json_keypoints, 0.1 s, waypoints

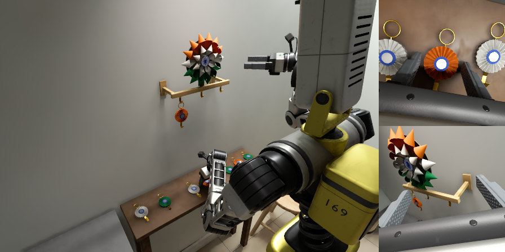R 416 -126 593, 80 60 -7, 60 -80 -2, 110. L 467 17 18, 35 -1 -94, -3 -100 0, 68. Camera -160 530 801, 72 -47 -50, -55 -83 -1
{"right": {"points": [320.5, -197.5, 601.0, 377.6, -73.8, 593.6, 455.2, -178.0, 591.6]}, "left": {"points": [425.0, 18.8, 130.1, 465.7, -26.5, 17.7, 468.6, 61.3, 17.7]}}

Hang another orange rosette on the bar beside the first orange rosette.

{"right": {"points": [320.7, -197.5, 600.8, 377.8, -73.8, 593.5, 455.4, -178.0, 591.5]}, "left": {"points": [424.8, 19.0, 129.3, 466.5, -16.9, 17.1, 468.1, 53.0, 17.1]}}
